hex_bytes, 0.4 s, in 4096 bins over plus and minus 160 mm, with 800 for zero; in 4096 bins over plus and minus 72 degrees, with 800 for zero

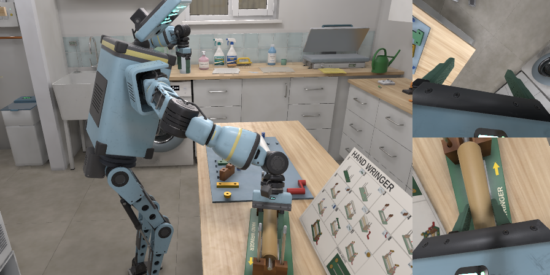R 178 633 787, -7 91 -40, -98 0 18, 42. L -134 354 1885, 0 100 0, -45 -1 89, 110. Base. Camera 689, -1 38 92, 100 1 0

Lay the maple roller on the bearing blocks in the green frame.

7F77FD82C800800800B4D800800800800800800000800800800
